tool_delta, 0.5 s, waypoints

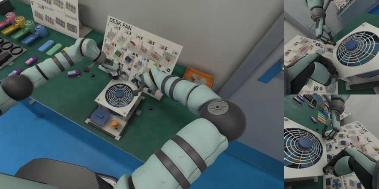R 17 625 447, -1 100 1, -40 -1 92, 0, tips 12 34 104, 18 41 105, 3 39 104. L -109 636 515, 5 100 0, -100 5 2, 11, tips 13 -26 104, 18 -51 105, 3 -49 105. Base. Camera 738, 4 84 55, 100 -4 0

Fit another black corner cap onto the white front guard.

R488476480501500500523t501485500i501520501m500521501 L499499500500500500504t500503501i500498500m500497500 B500500500
